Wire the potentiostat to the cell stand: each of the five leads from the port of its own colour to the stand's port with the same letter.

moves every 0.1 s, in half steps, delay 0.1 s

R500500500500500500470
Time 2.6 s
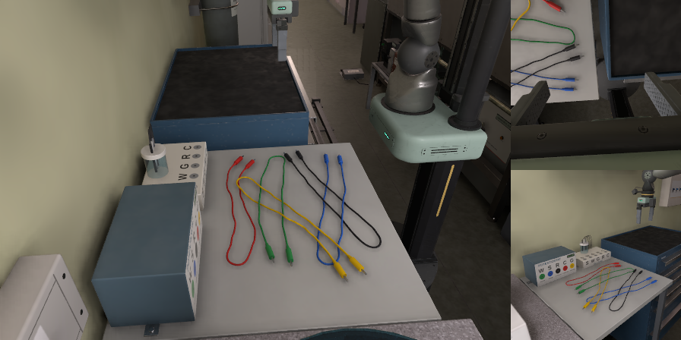C534 R514574492500600500494500600110e597499523

R499502493498496501500
R497508484497488503460
R495516465494478505470
R492526447491472508464
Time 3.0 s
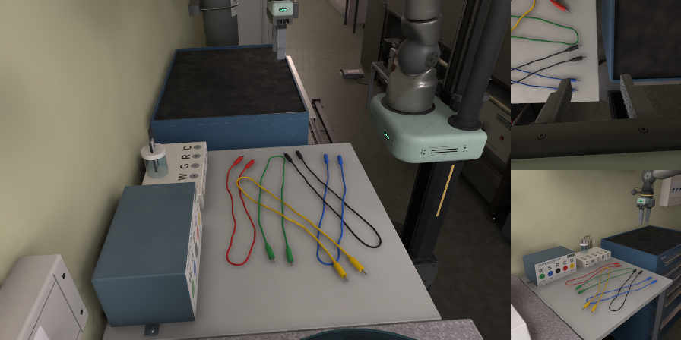C534 R513575488498600497485502599050e597499522

R491532432490468506500
R487536422490466506500
R486536421489466509500
R489538418489466509500
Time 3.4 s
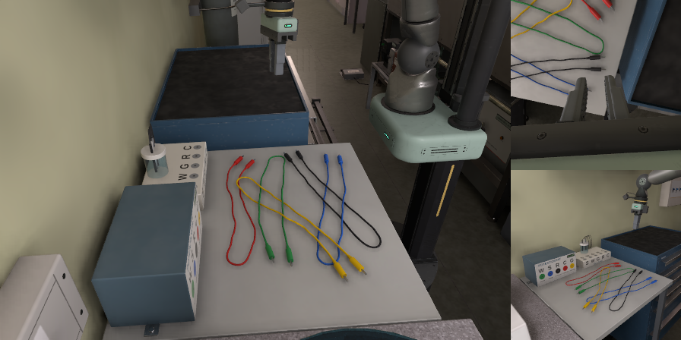C534 R511583472495599489460508591020e592501518

R489538418489466509500
R487538419488466507500
R489536421488466507500
R487536422489466509500
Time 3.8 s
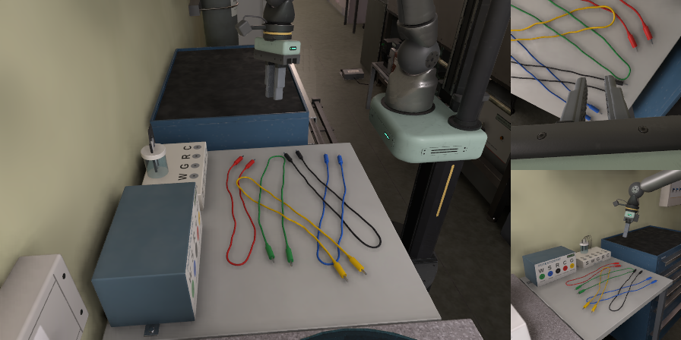C534 R508591454493597479437512577020e584505513

R487538419489468509500
R489536418488468507500
R489536421488466507500
R487536422489466509500
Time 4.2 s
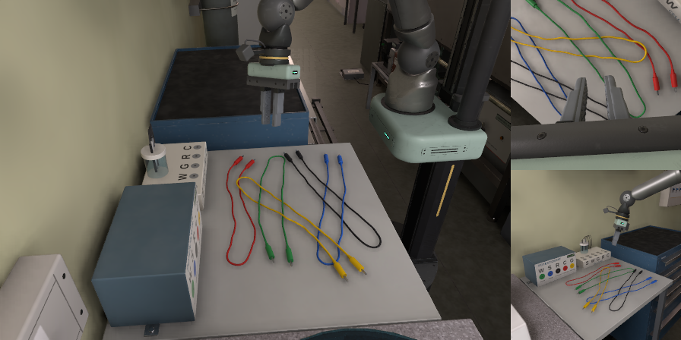C534 R506600436494595469419514557020e574511507

R489538421489466509500
R490538420488466507500
R489538421488466507500
R489536421489466509500
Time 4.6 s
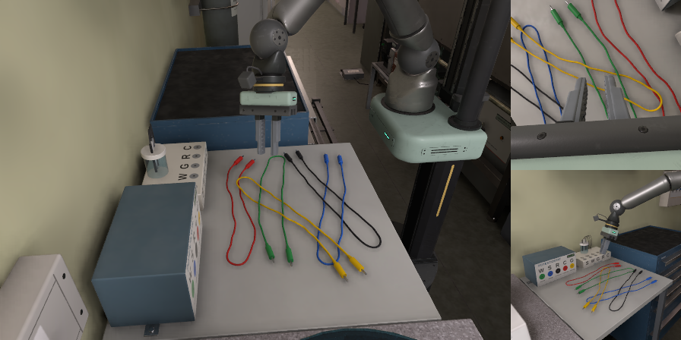C534 R503608418498592460406512533020e564520501

R489538421489468509500
R489542421488468507500
R489542431488466507500
R492540444489466509500
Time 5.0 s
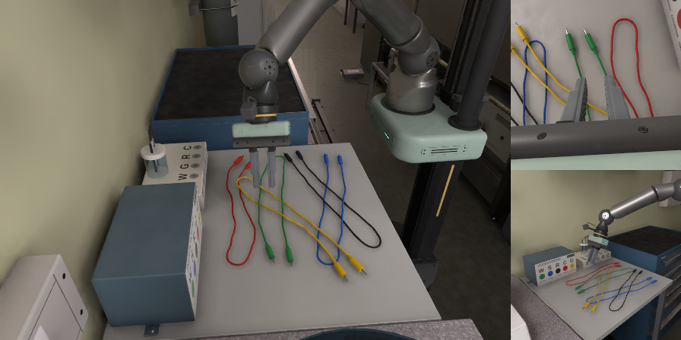C534 R501617401504588453401508507020e553534494

R496534464489466509500
R499526483488466507500
R499516496490472506500
R500510500492480506500
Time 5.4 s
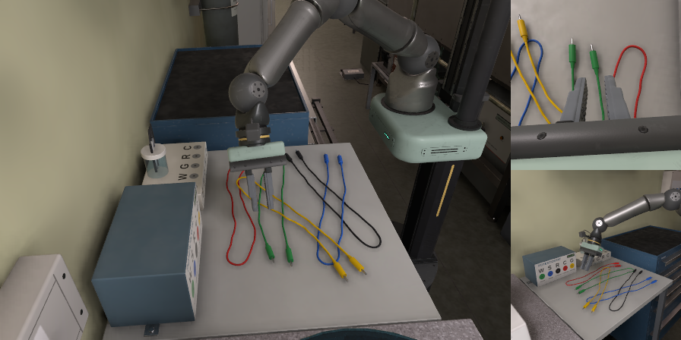C534 R500623396511585448402502482020e547543494

R502506499495488504500
hold
R500500500500498500500
hold
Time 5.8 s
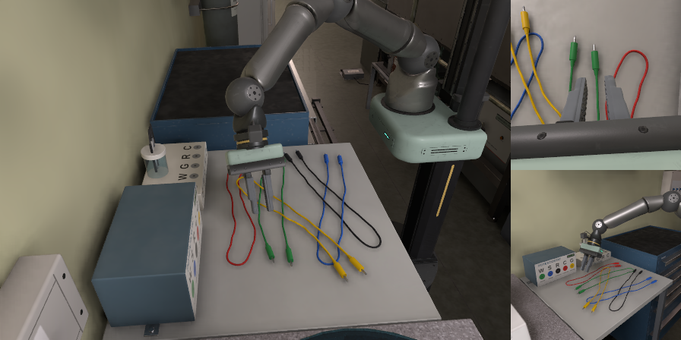C534 R501624396513584447403500476020e545544495

R500500500
R504520489
R508548470
R509566458
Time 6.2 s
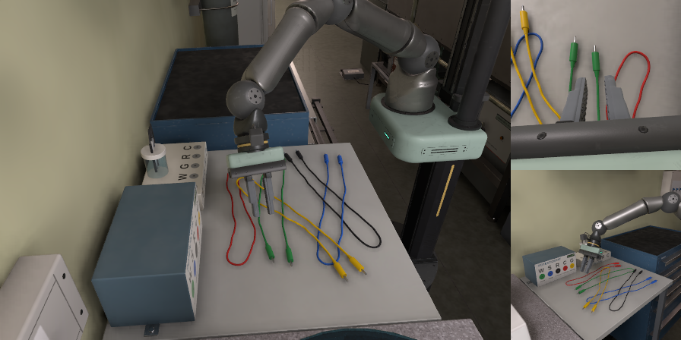C534 R501628393513584447403500476020e545548492

R509568458
R509554467
R506536476
R501518489
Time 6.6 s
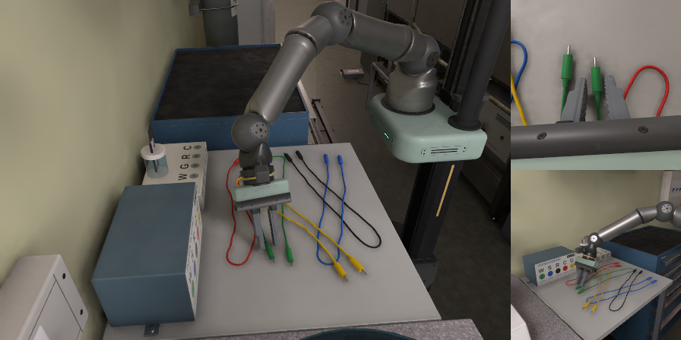C534 R503640386513584447403500476020e544557485

hold
R502502499
R502500499499500498480
R500500500
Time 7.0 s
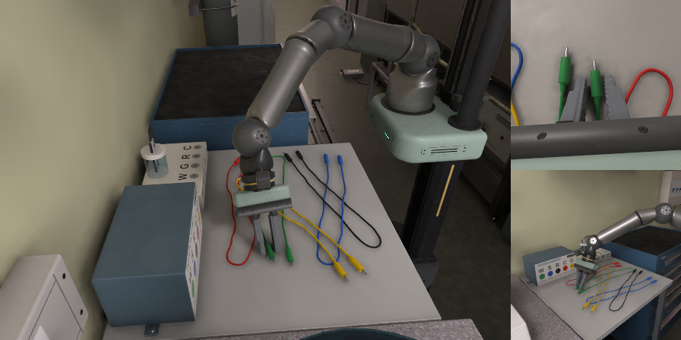C534 R504641385513584447403500476011e544557485

R498500501500500500500
hold
hold
hold
R500484500
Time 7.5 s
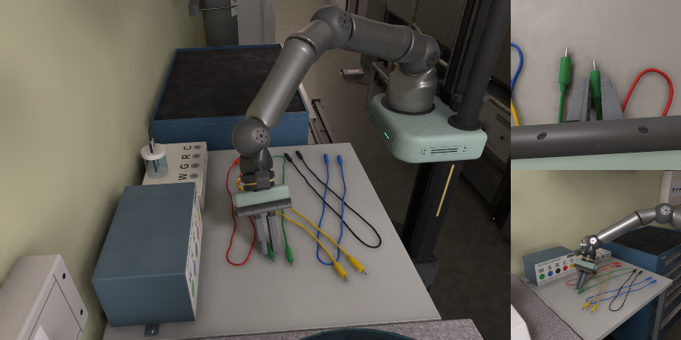C534 R503641385513584447403500476011e544557485

R500464500500502500500
R500444500496510495500
R497436497492518491500
R495442494491526486500
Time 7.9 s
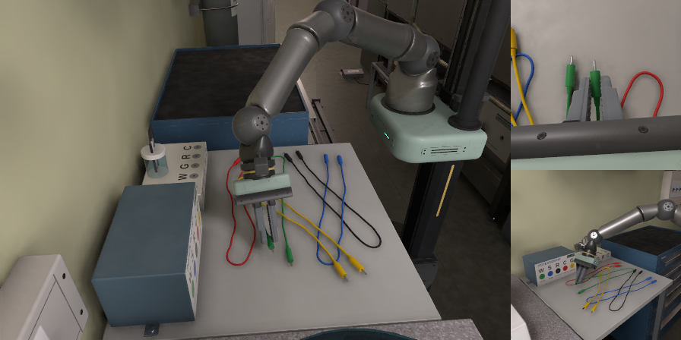C534 R503630385512582444401503483011e545551487

R494456487489530483500
R490474482487530485500
R488488479487530485500
R485496476487530485500
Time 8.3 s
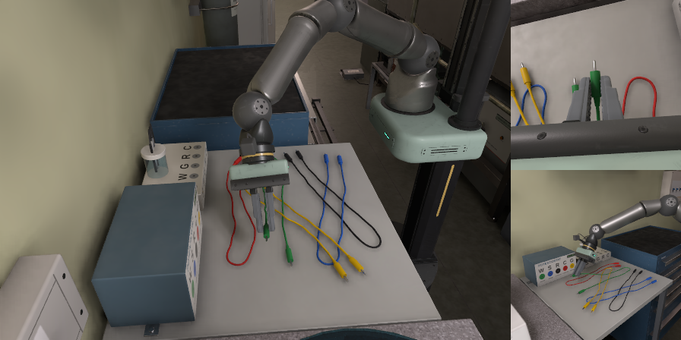C534 R501624381507575435401514505011e546548489

R485498476489530483500
R486498477489530483500
R486498477488530486500
R485498476488532486500
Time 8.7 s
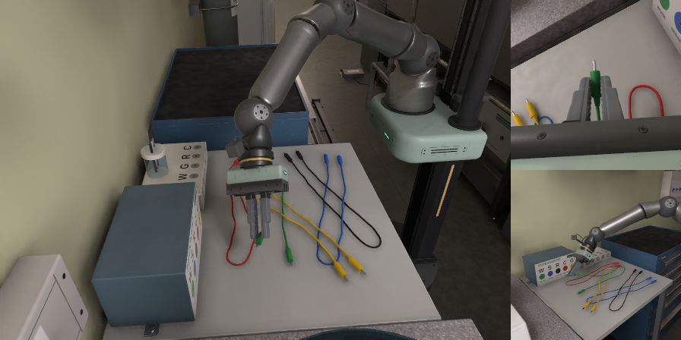C534 R498623376500569428407528526011e545550489

R487498475487532485500
R488498476487530485500
R486498477487530485500
R486498477490530485500
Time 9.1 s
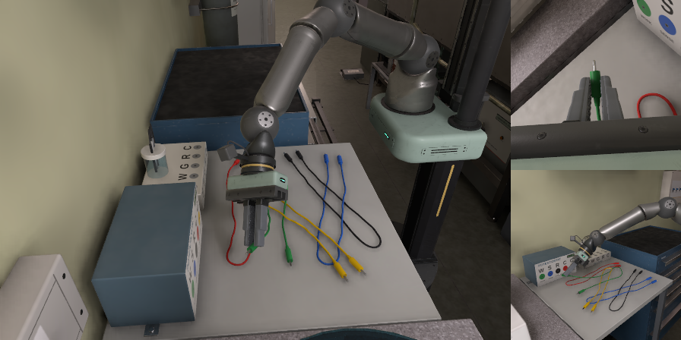C534 R495623371490562423420541543011e546551487

R486498477490530485500
R486498477487530485500
R485500479487532485500
R486498477488532486500
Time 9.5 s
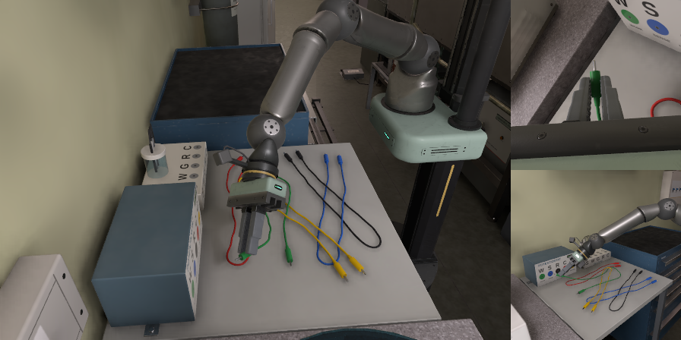C534 R492623366479558421438554556011e548552483

R488496476488530486500
R486498477487530485500
R485500476489530483500
R485502476490532485500
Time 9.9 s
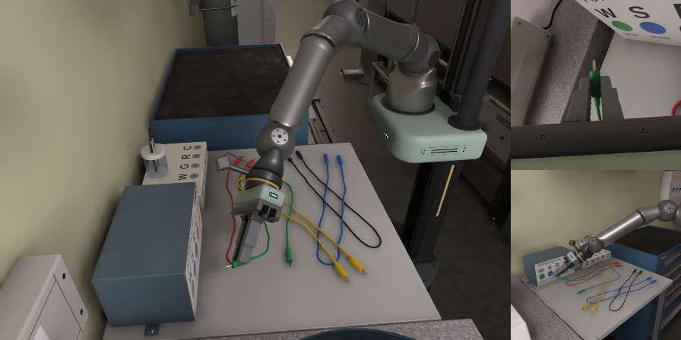C534 R488622360466554423462567564011e552554477

R482508478488532486500
R477516482487530485500
R476524486489530483500
R480526491490530485500
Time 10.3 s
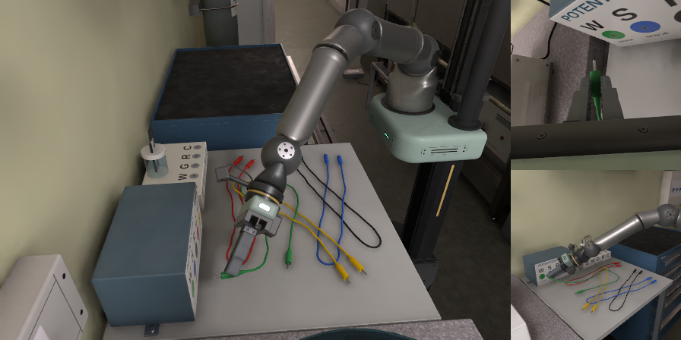C534 R484626357456552427483575564011e558558467

R483524496490528488500
R487518500494518492500
R493512501497508497500
hold
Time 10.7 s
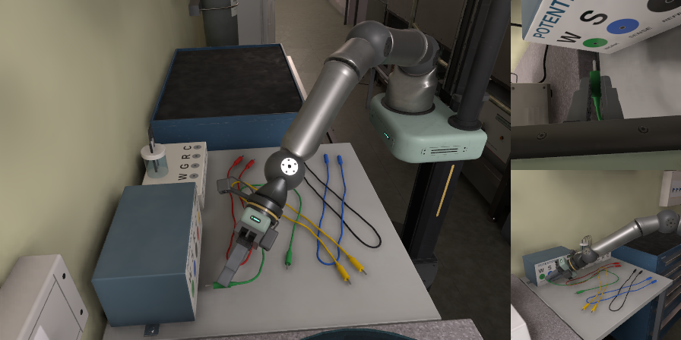C534 R482630356450552431497579561011e561562462

hold
R500500500
hold
R497500500
R489500499
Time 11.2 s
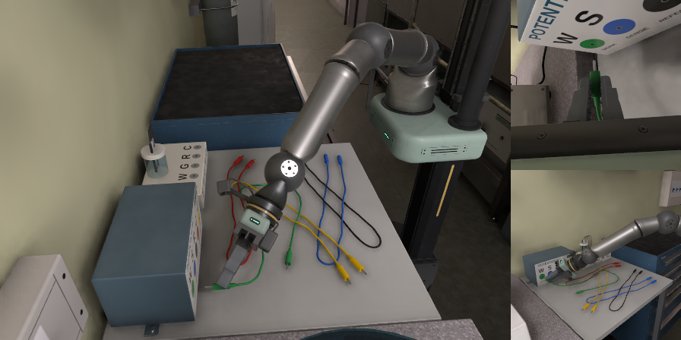C534 R481630356449552431497579562011e561562462

R483500498
R485500497
R487500497
R486500499
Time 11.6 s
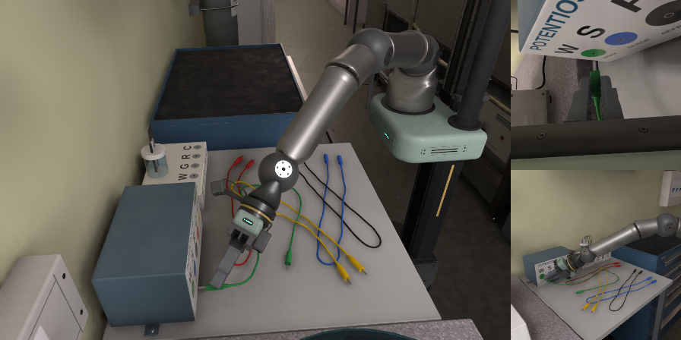C534 R478630356450552431497579562011e562566460

R484500500
R484500500498500501500
R486500499
R490498501
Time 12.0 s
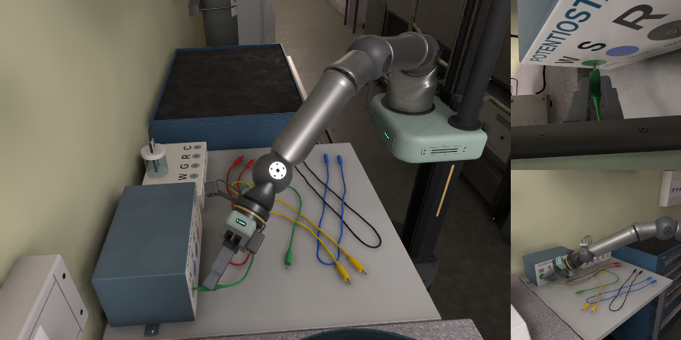C534 R475630356450551430496579561011e561569460

hold
hold
R488498502500504503500
R481498503
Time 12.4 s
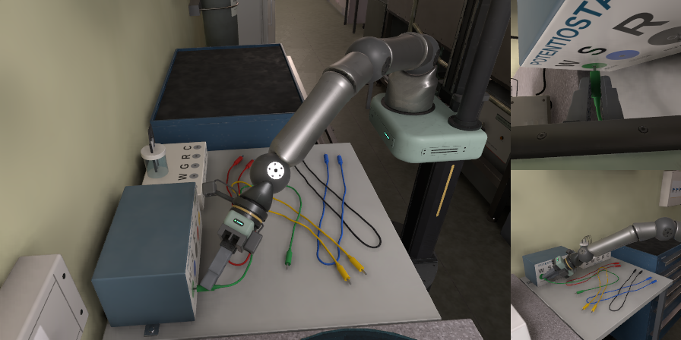C534 R474630356449551431496579561011e561570459

R476498502500504503500
R471496503
R476496502
R473496502
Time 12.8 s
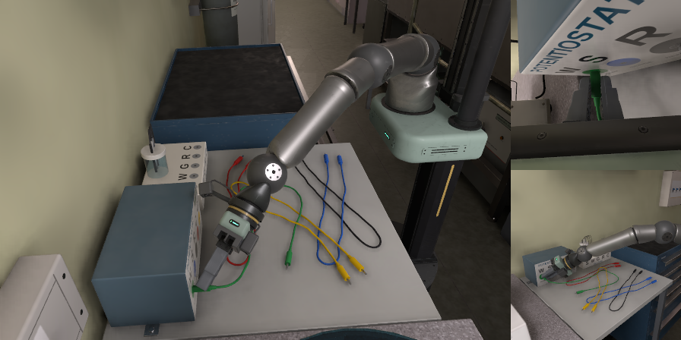C534 R473630355450552431497579562011e562573458

hold
R474496503
R487498503498504504500
R501500502497502503500
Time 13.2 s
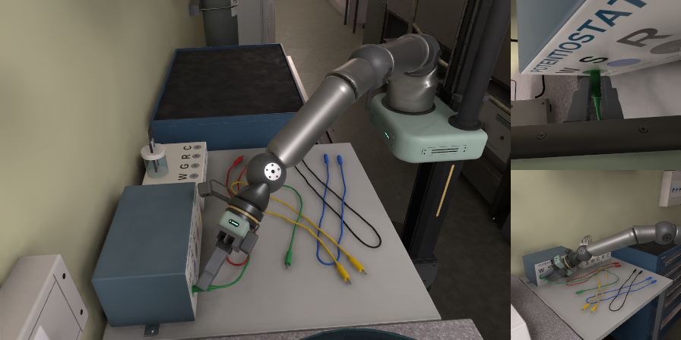C534 R473630355450552431497579562011e562572458

R504500502
hold
hold
R503498503502500499510
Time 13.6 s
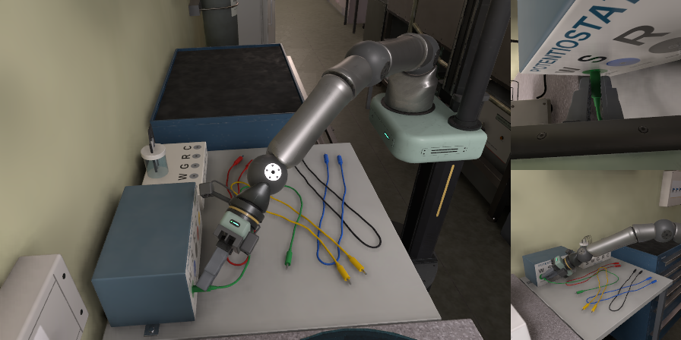C534 R473630355449551431496579561011e561571459

R503498503502500499509
hold
R500500500
hold
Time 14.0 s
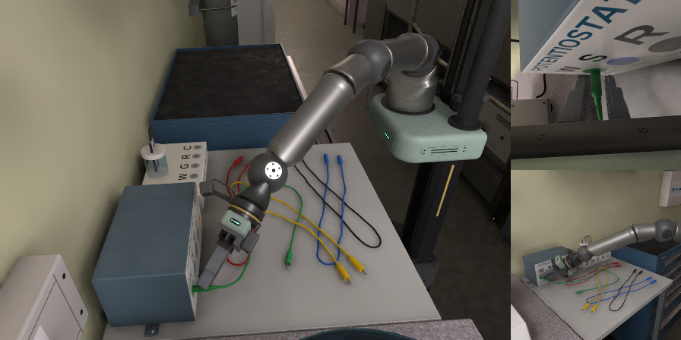C534 R473630356449552431497579561020e561571459

hold
hold
R505492506
R510482515
R519472526501498502500
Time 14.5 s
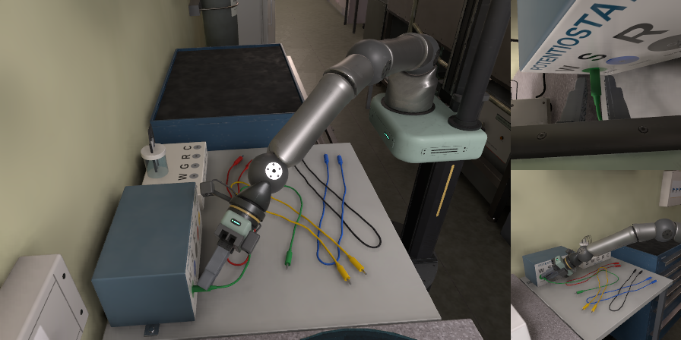C534 R474629357449551431497579561020e561566461

R527468532505492503500
R534470534512482508500
R538480533517474512500
R538492530519470513500
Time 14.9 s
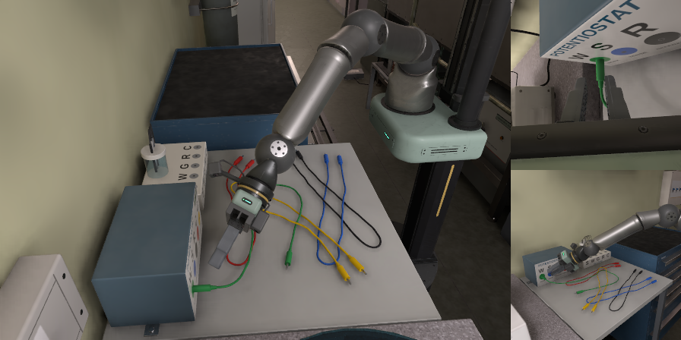C534 R480623364453553430487575565020e557552471

R539500528520468515500
R536504525522468513500
R538506523520470512500
R538506523519470513500
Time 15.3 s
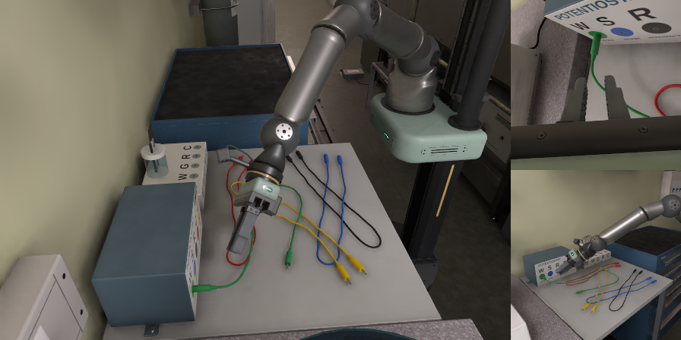C534 R489622369464560428463562570020e556545478

R536504525519470513500e510474512
R536506525520470512500
R538506523520470512500
R535506526520470515500
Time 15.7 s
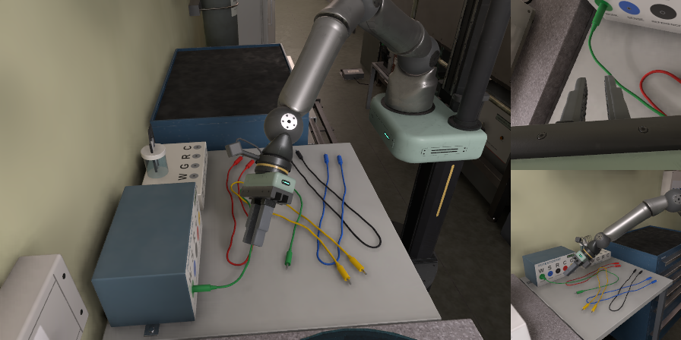C534 R497624375474567430442547567020e558539480

R536504525520468515500
R539506525520468512500
R539506525520470512500
R536508525520470515500
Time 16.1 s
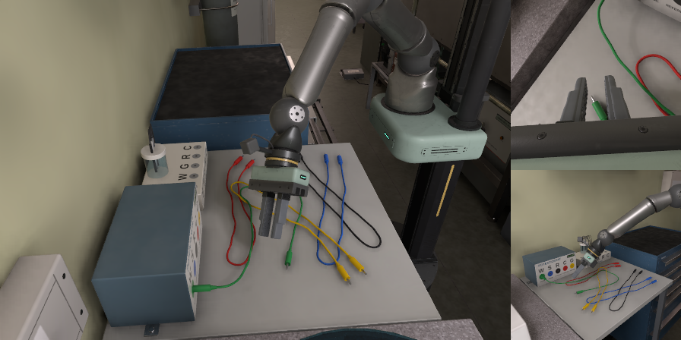C534 R505625380483575436423530556020e561535482

R535510523520470515500
R529516520519470513500
R524520514519470513500
R513522510522470513500
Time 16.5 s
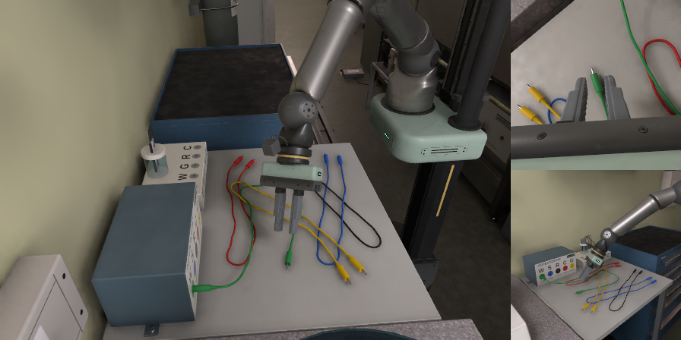C534 R512628385488582444409514540020e564532481

R507520505520472512500
R503514500515476511500
R500508500511482509500
hold
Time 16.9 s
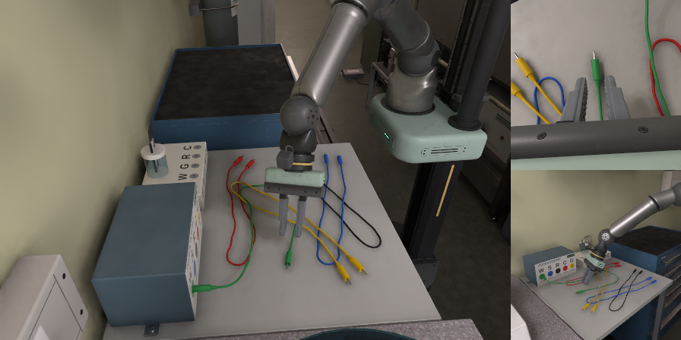C534 R514631386490588453402501522020e565535477

hold
hold
R498518491
R495536481502502499500
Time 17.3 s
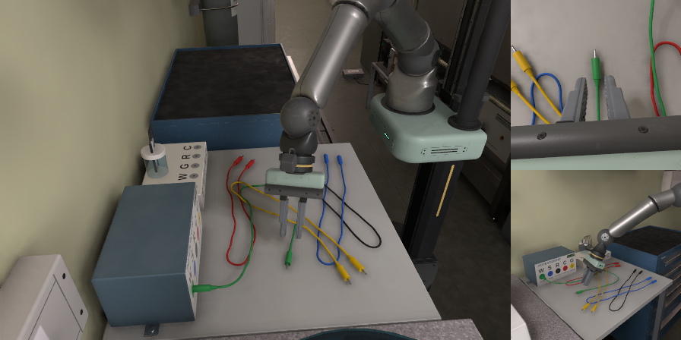C534 R514632386490588454402500520020e565536476

R495542478
R495534481
R495524488
R498518491
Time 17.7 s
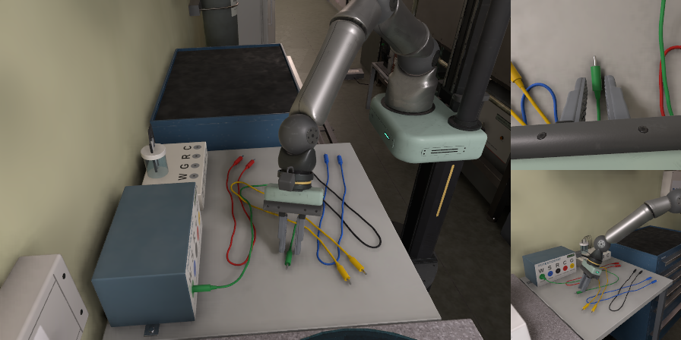C534 R513640382491589454402500520020e563543472

hold
hold
R500500500500500500480
hold
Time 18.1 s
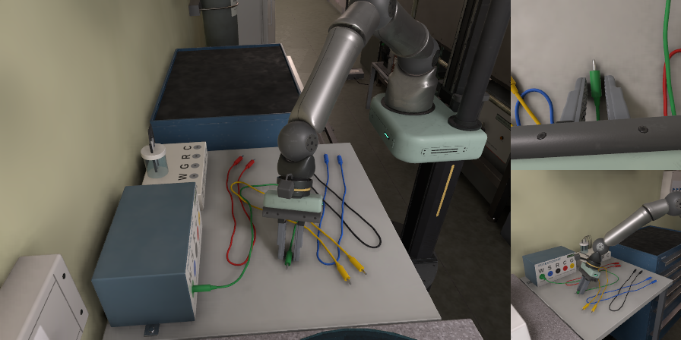C534 R512641381491588454402500521020e563544472

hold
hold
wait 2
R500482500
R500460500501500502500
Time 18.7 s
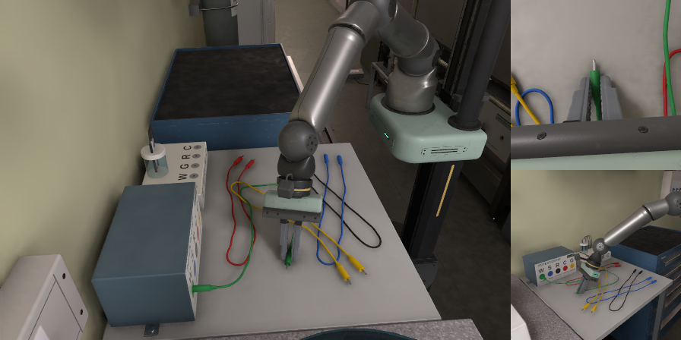C534 R513641381491589454402500521010e563543472

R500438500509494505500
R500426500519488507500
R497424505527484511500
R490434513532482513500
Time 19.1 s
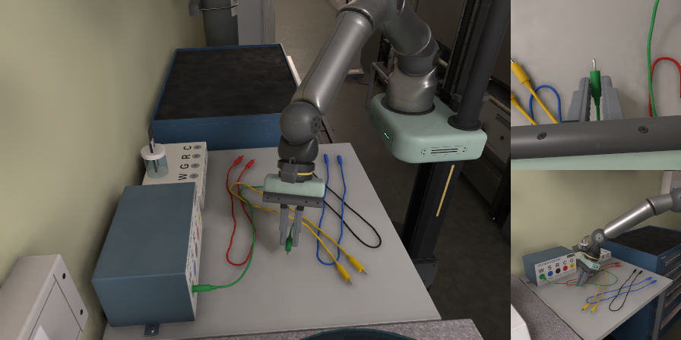C534 R512627381489592462401494514012e569539470

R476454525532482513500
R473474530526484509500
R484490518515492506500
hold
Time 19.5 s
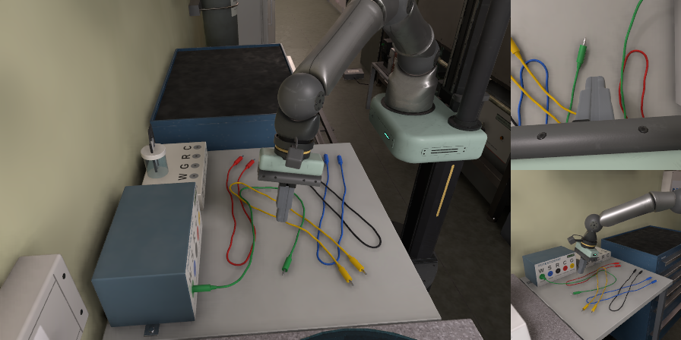C534 R508618386485597480401485500000e571541467

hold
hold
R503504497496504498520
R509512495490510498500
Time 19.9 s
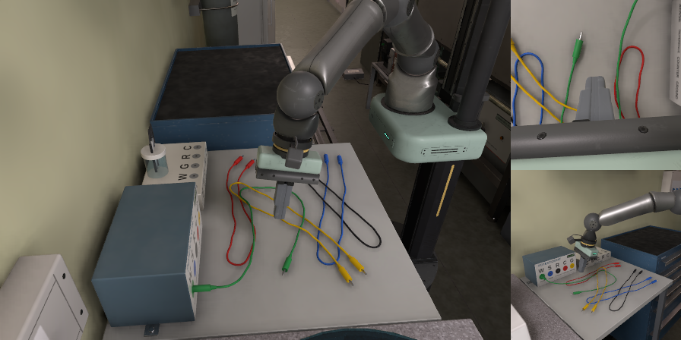C534 R508618386484597481401484500003e571540467

R515524490483516496500
R521536485481520493500
R520542486479522494500
R517540489479524494500
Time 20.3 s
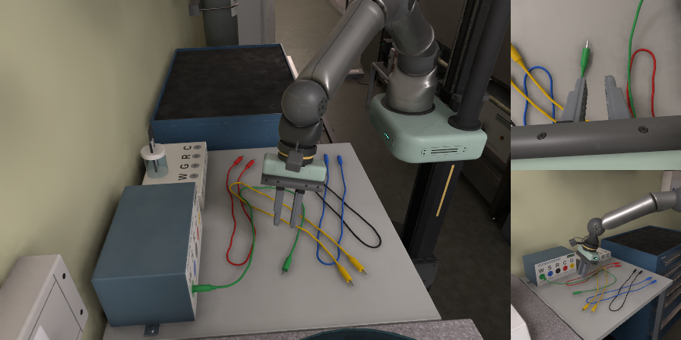C534 R511624384485595471402489514020e572538469

R511530491478522492500
R503524495478522492500
R500514500482518494500
R501508502489512496500
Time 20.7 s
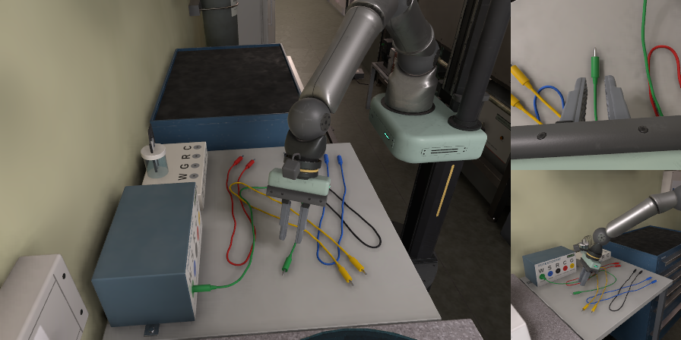C534 R513631382484590459405498532020e571536471

R500504500494506499500
hold
hold
hold
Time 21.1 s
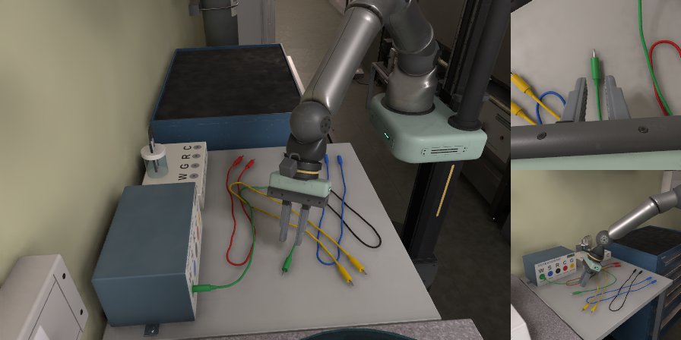C534 R513631382483588456407500536020e570536472

R498518491
R493534482
R491542479
R493534482499500498500
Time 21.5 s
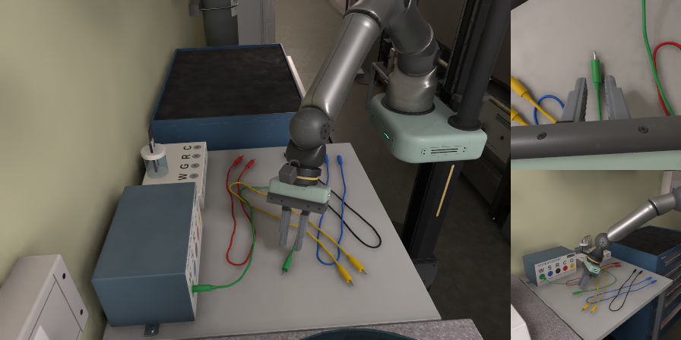C534 R512636380483588456407500536020e569541469

R494526487
R495518491
hold
hold
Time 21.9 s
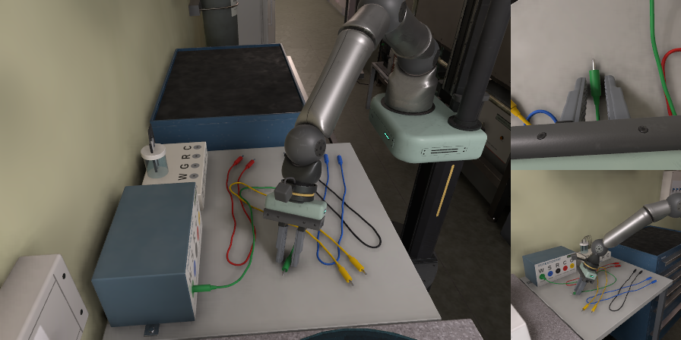C534 R511641377484588456407501536020e567545467

R500500500500500500480
hold
hold
hold
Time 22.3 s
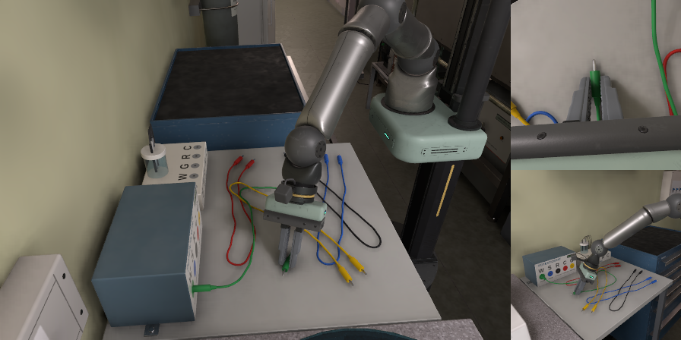C534 R511641377484588456407500536011e567545467

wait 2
R500482500
R500460500501500502500
R501438502511494504500
R498424501519486507500
